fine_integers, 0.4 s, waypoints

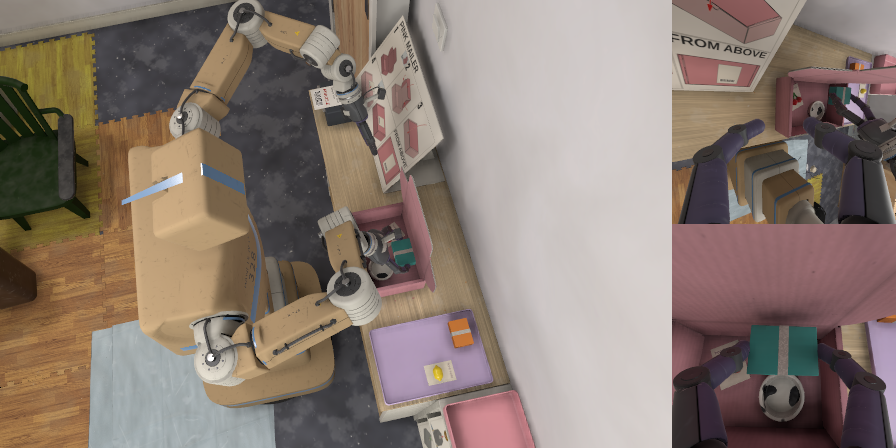R 503 -41 114, 63 0 -78, 0 -100 0, 64, tips 0 -41 146, 0 39 147. L 478 233 228, 23 -51 -83, 8 -84 54, 39, tips 0 28 146, 0 -28 147. Base. Camera 298 -492 1506, 3 38 -92, 98 -20 -5
50318,-4077,11381,29606,21,10448,6404,0,-4127,14604,0,3936,14660,47847,23260,22822,25599,1866,2754,3935,0,2810,14578,0,-2784,14675,0,0,0

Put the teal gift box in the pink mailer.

50730,-4141,8549,29609,21,10474,4953,0,-2914,14483,0,2033,14347,47774,23275,22797,25605,1844,2739,3890,0,2811,14575,0,-2798,14594,5,4,2
